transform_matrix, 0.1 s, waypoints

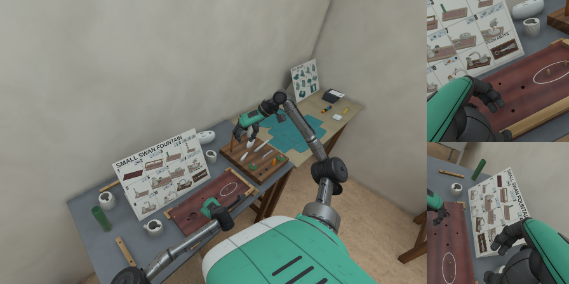R 459 -399 322, -1 0 -100, 65 76 0, 31, tips 15 23 125, 23 69 125, 6 70 125, -10 40 66, -22 39 60. L 397 -196 54, -1 -30 -95, -100 5 -1, 35, tips 15 -22 125, 24 -72 125, 6 -72 125, -10 -40 66, -21 -39 60. Base. Camera 90 157 889, 52 -52 -67, -68 -73 4
right matrix: -0.764 0.646 -0.005 0.459 0.646 0.764 0.001 -0.399 0.005 -0.003 -1.000 0.322; gripper: 0.031; thumb: 0.015 0.023 0.125; index: 0.023 0.069 0.125; middle: 0.006 0.070 0.125; ring: -0.010 0.040 0.066; little: -0.022 0.039 0.060
left matrix: -0.052 -0.999 -0.009 0.397 -0.953 0.052 -0.297 -0.196 0.297 -0.007 -0.955 0.054; gripper: 0.035; thumb: 0.015 -0.022 0.125; index: 0.024 -0.072 0.125; middle: 0.006 -0.072 0.125; ring: -0.010 -0.040 0.066; little: -0.021 -0.039 0.060
base: 0.000 0.000 0.000

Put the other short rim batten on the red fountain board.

right matrix: -0.764 0.646 -0.006 0.459 0.646 0.764 0.000 -0.398 0.004 -0.004 -1.000 0.321; gripper: 0.032; index: 0.023 0.070 0.125; little: -0.021 0.039 0.059
left matrix: -0.239 -0.971 -0.031 0.416 -0.935 0.238 -0.263 -0.143 0.263 -0.034 -0.964 0.064; index: 0.024 -0.072 0.126; middle: 0.007 -0.071 0.125; little: -0.021 -0.039 0.059
